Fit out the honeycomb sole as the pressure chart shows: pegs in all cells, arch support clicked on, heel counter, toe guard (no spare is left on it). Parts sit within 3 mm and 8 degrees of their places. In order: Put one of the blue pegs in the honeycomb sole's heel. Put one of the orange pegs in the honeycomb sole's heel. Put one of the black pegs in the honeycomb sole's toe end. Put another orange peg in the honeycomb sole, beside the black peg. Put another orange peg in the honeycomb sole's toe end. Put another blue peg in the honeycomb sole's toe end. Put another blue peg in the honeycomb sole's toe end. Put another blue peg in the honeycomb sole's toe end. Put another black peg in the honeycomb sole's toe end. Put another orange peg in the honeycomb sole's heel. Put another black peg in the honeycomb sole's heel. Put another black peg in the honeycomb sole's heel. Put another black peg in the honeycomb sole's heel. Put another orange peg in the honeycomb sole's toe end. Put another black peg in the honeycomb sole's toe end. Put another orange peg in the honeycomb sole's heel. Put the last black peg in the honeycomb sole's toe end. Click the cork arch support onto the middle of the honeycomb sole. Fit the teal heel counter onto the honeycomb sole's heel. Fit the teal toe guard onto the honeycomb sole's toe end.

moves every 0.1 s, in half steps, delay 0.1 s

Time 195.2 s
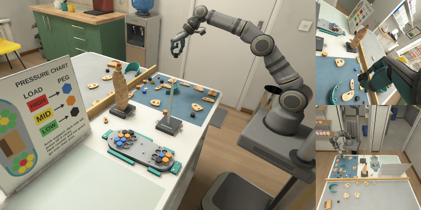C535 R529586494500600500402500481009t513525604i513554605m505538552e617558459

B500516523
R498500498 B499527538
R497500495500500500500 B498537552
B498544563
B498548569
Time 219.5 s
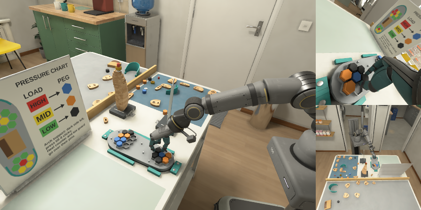C535 R510636375500600500400500498011t513523604i513555605m506538553e609562371

Rt500497500i500503500
Rt500494500i500506500m500499503
Rt500495500i500506500m500500505
Rm500500505
Rm500500505
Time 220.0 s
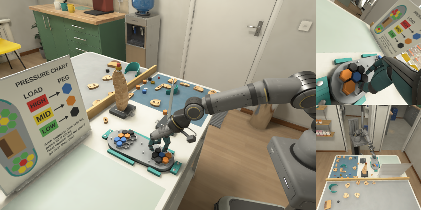C535 R510636375500600500400500498017t513519604i513559605m506537554e609562371

Rm500499504
Rm500499504
hold
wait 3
R502490502
R502476500
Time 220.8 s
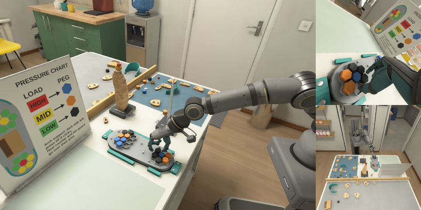C535 R510636375500600500400500498020t513516604i513562605m506536562e609562371

R511456496
R523436489
R537432482498498500500
R544438477
R544452479500498500500
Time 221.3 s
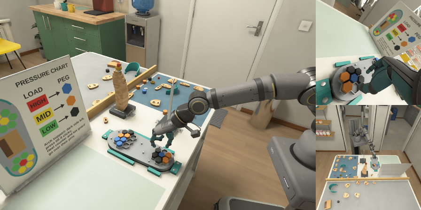C535 R513628374500600500400500498020t513516604i513562605m506536562e613557370

R537468482
R525480487
R516488493
hold
hold
